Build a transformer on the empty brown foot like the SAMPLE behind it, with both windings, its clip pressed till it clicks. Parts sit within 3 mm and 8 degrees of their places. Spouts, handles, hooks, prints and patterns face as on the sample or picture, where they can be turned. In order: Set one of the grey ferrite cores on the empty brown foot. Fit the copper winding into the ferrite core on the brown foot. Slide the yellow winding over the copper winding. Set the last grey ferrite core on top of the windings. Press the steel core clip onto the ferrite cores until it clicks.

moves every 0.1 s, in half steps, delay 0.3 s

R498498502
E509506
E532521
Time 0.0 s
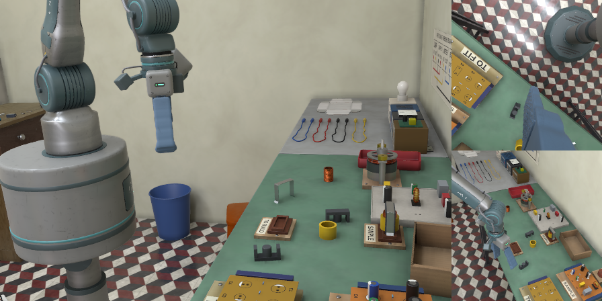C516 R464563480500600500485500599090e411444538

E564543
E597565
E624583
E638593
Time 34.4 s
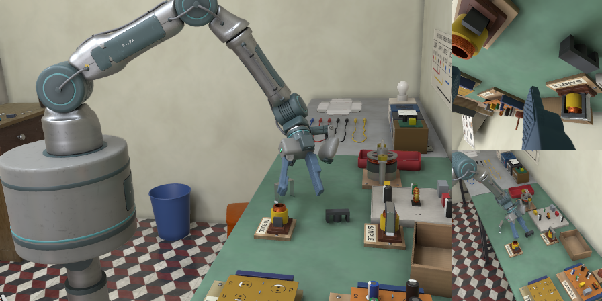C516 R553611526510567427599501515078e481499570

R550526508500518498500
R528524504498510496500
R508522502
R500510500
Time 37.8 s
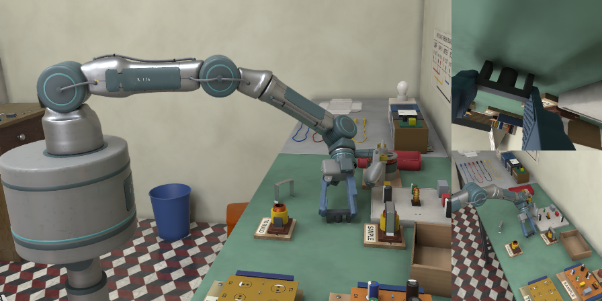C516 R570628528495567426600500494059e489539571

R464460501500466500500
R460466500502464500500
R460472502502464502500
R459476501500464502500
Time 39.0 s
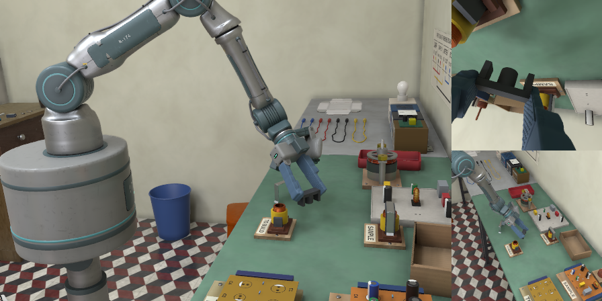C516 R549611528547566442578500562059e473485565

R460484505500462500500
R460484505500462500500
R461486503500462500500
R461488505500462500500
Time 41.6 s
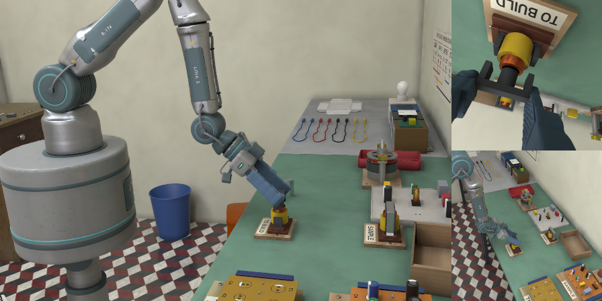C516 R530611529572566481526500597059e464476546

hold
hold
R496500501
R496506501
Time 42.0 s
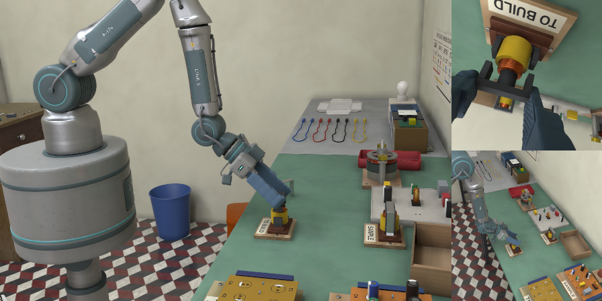C516 R530612529572566481526500597059e465477546

R499512502
R499514502
R497512503
R496508501
hold
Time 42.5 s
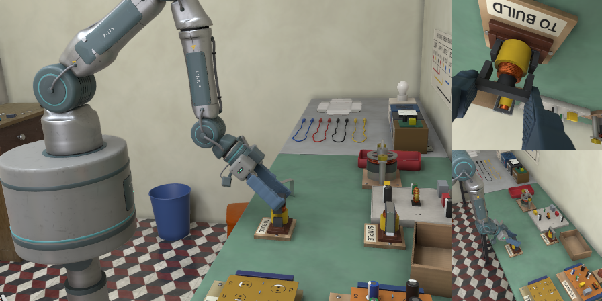C516 R530615529572566481526500597059e467479545

hold
hold
R499498502500500500510
hold
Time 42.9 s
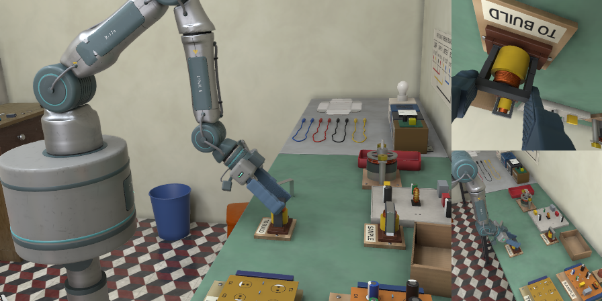C516 R529616529572566481526500597059e468480545

hold
hold
hold
R499496504
hold
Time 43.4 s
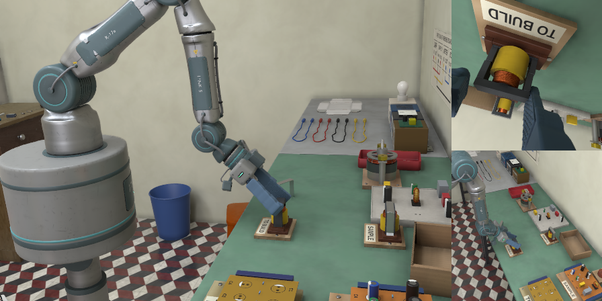C516 R530617529572566481526500597069e468480545

hold
hold
R497486503
R497472505
R501462510500504500500
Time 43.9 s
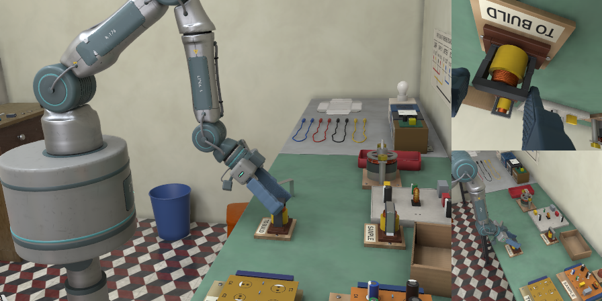C516 R530616530572566481526500597069e468480546

R504462522500510500514
R511466549500520500500
R518474574501528502500
R521482590501534502500
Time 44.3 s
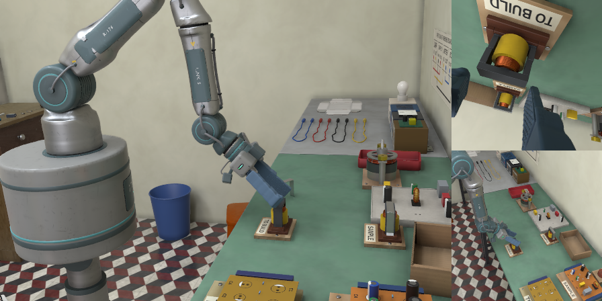C516 R530610532572566478529500596069e464475550

R522488593501538502500
R519494591502538504500
R519500591502538503500
R518506590501536502500
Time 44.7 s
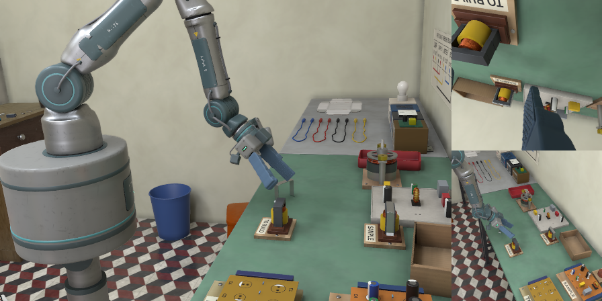C516 R535606549564567463551499586083e464473571

R516512584501534502500
R511520566501528501500
R508524547501522501500
R501524523
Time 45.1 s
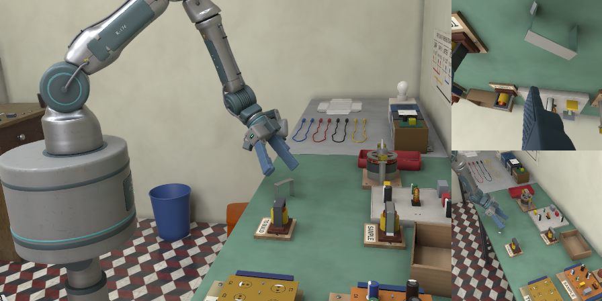C516 R540608569550569448572500570083e465479590

R498520506
hold
R498500496
hold
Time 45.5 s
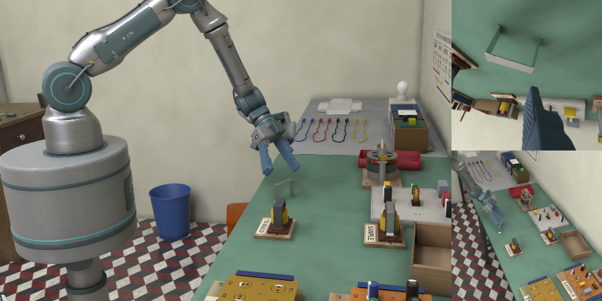C516 R541613576544570444578500562083e468486596

hold
hold
hold
R499498494
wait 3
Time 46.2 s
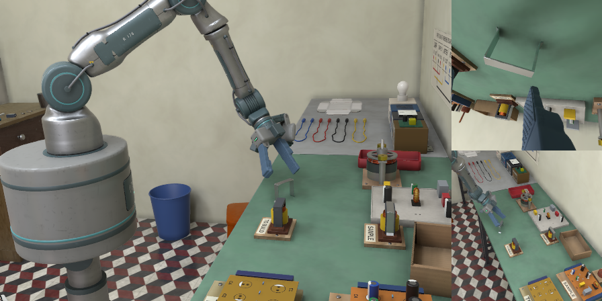C516 R541613576545570444578500562083e468486595

R499504502
R500514503
R499532502
R497542500
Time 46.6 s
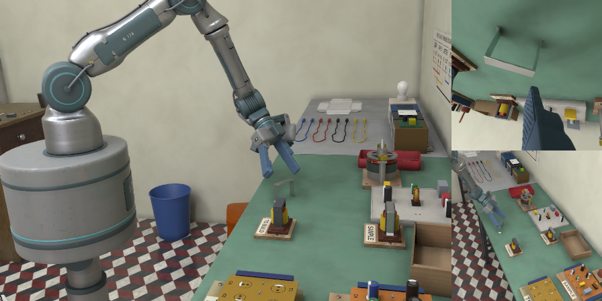C516 R541614576545570444578500562083e468487595

R498538499
R498524499
R497510498
hold
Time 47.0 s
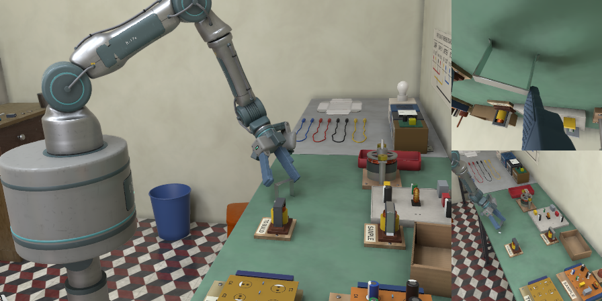C516 R542622576545570444578500562083e471493597

hold
R498498499502500501469
hold
hold
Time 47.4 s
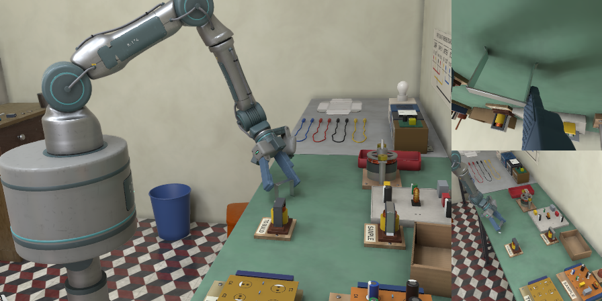C516 R541624576545570444578500562083e472494597

hold
hold
hold
hold
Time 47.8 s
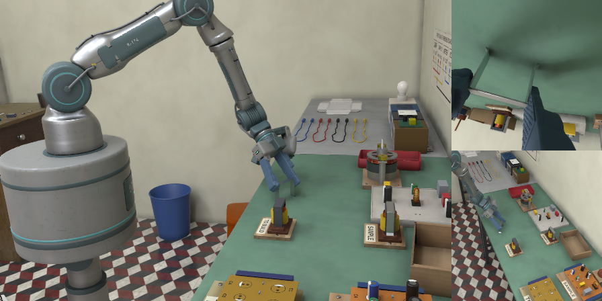C516 R541624576544570444578500562065e472494597

hold
R498486499
R497472495
R492454481500494500500
R490442461500486500500
R486438436500478500500
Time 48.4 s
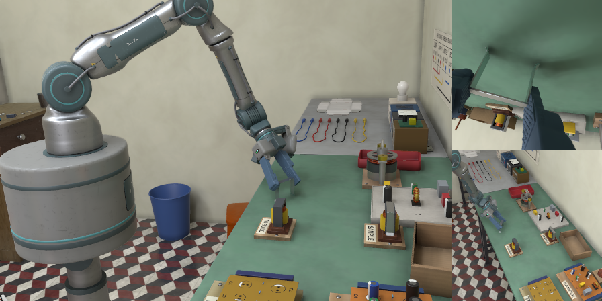C516 R541621576544570444578500562065e471492596

R481442419500470500500
R478450411500466500500
R477456408500466500500
R475462407500466500500
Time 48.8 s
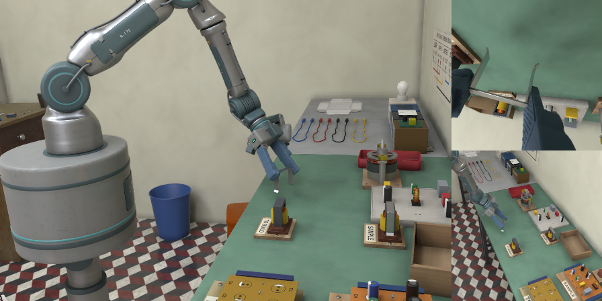C516 R539609564553570452567500574065e465478585

R477466409498466501500
R478474416498466501500
R479482423500470500500
R482496443500476500500
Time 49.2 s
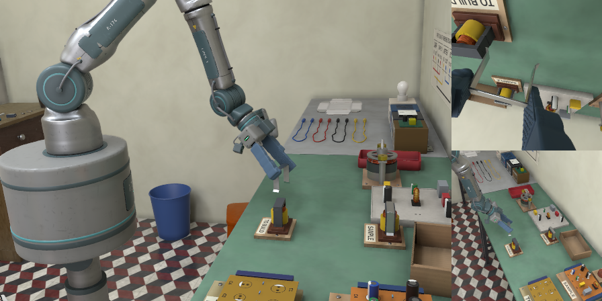C516 R534601544563570467546500589065e459467565

R486506463500484500500
R493514484500492500500
R497514497
R499508502
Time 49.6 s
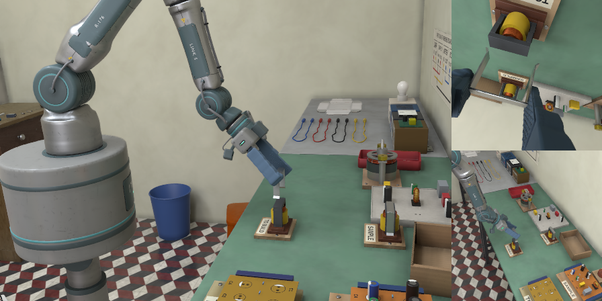C516 R530600530568570479529500596065e455465550

hold
hold
hold
hold
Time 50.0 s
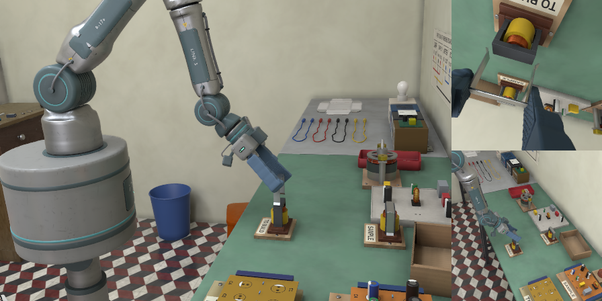C516 R530602530568571480528500596065e457467549

R499498502500498500500
R497496505
hold
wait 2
R498504501
